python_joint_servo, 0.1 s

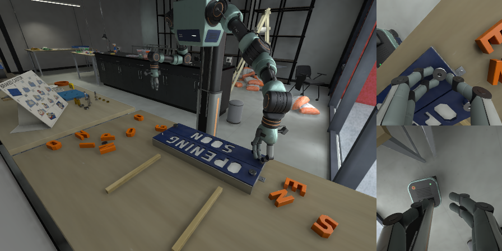R joints -33 11 134 10 -99 107, 239 -261 106, 0 0 -100, -17 -99 0, 38, tips 0 -28 145, 12 27 146, -12 27 146. L joints 9 56 37 61 -72 -163, 315 717 63, -2 -4 -100, 48 88 -4, 17, tips 0 21 144, 12 -19 147, -12 -7 145. Torso joints 906. Base. Camera 880 956 479, -56 -69 -46, -78 62 3
right.servo_j([-0.579, 0.196, 2.331, 0.166, -1.735, 1.876])
right.gripper.move(0.038)
right.move_thumb(0.000, -0.028, 0.145)
right.move_index(0.012, 0.027, 0.146)
right.move_middle(-0.012, 0.027, 0.146)
left.servo_j([0.160, 0.971, 0.648, 1.070, -1.251, -2.853])
left.gripper.move(0.017)
left.move_thumb(0.000, 0.021, 0.144)
left.move_index(0.012, -0.019, 0.147)
left.move_middle(-0.012, -0.007, 0.145)
torso.move(0.906)
base.move(0.000, 0.000, 0.000)

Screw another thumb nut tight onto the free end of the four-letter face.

right.servo_j([-0.577, 0.195, 2.330, 0.166, -1.736, 1.876])
right.move_middle(-0.012, 0.028, 0.146)
left.servo_j([0.092, 0.998, 0.724, 1.112, -1.238, -2.799])
left.gripper.move(0.023)
left.move_thumb(0.000, 0.025, 0.144)
left.move_index(0.012, -0.022, 0.147)
left.move_middle(-0.012, -0.011, 0.145)
